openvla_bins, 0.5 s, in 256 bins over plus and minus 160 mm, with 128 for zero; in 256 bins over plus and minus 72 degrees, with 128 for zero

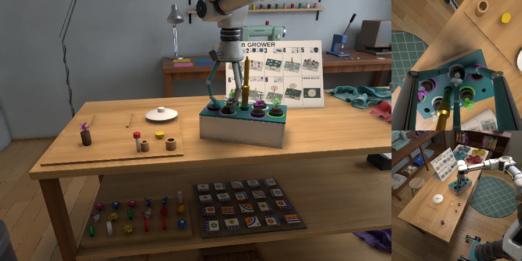R 106 -82 892, 2 91 41, -32 -38 87, 48, tips 0 -29 199, 27 15 199, -27 15 199. Base. Camera 408, -2 -91 -41

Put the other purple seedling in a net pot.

101 81 103 128 128 128 68 128 128 128 128 128 128 128 128 128 128 128 128
